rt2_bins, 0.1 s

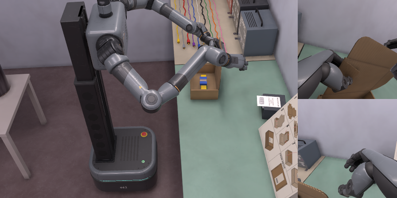R 669 -126 1067, 3 61 -79, 100 -4 0, 47, tips 16 15 123, 26 79 125, 6 79 124, -15 78 121. L 617 73 959, -5 -91 -42, -100 5 1, 3, tips 17 -39 122, 24 -57 124, 6 -58 123, -13 -57 121. Base. Camera 349 -1508 2181, -6 72 -69, 100 2 -7

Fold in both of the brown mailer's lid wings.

0 128 120 117 142 127 127 129 128 128 128 128 128 128 128 128 128 128 128 128 128 128 128 128 128 128 255 128 126 127 128 129 127 128 128 128 128 128 128 128 128 128
